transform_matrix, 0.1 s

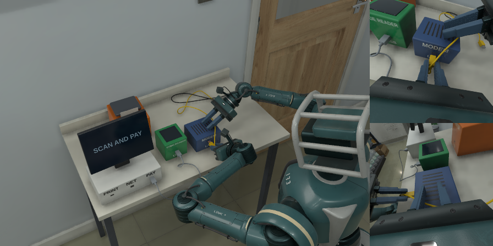R 565 -131 90, 30 79 -53, 93 -36 0, 30. L 483 -76 50, 80 -23 -55, -30 -95 -5, 15. Base. Camera -106 821 1182, 47 -56 -68, -78 -63 -2
right matrix: 0.189 0.934 0.304 0.565 0.500 -0.357 0.789 -0.131 0.845 0.003 -0.534 0.090; gripper: 0.030
left matrix: 0.515 -0.304 0.802 0.483 -0.205 -0.952 -0.229 -0.076 0.832 -0.047 -0.552 0.050; gripper: 0.015
base: 0.000 0.000 0.000

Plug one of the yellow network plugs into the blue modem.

right matrix: 0.191 0.934 0.302 0.565 0.503 -0.357 0.787 -0.131 0.843 0.001 -0.538 0.085
left matrix: 0.514 -0.304 0.802 0.485 -0.205 -0.951 -0.230 -0.078 0.833 -0.046 -0.552 0.050; gripper: 0.000
base: 0.000 0.000 -0.001
